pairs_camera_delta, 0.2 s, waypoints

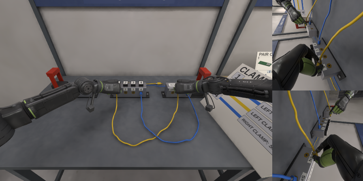R 245 0 706, 1 4 100, -100 0 1, 0, tips 17 36 123, 16 53 126, 6 45 63, -10 43 56, -22 42 51. L -119 2 702, 0 4 100, -100 1 0, 3, tips 19 -34 124, 16 -60 125, 7 -45 63, -10 -43 56, -22 -42 50. Base. Head 0 37. Camera 532, 0 -79 -61

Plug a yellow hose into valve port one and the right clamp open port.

R: position x=+2 y=+14 z=-5 rotation rx=-0.1 ry=+0.0 rz=+0.0 thumb thumb_x=+1 thumb_y=+21 thumb_z=-9 index index_x=+4 index_y=-23 index_z=-11 middle middle_x=+0 middle_y=+0 middle_z=+0 ring ring_x=+0 ring_y=+0 ring_z=+0 little little_x=+1 little_y=+0 little_z=+1 | L: position x=+0 y=+0 z=+0 rotation rx=-0.1 ry=+0.0 rz=+0.0 grip=-3 thumb thumb_x=-1 thumb_y=-11 thumb_z=-4 index index_x=+1 index_y=+10 index_z=-4 middle middle_x=+0 middle_y=+0 middle_z=+0 ring ring_x=+0 ring_y=+0 ring_z=+0 little little_x=+1 little_y=+0 little_z=+1
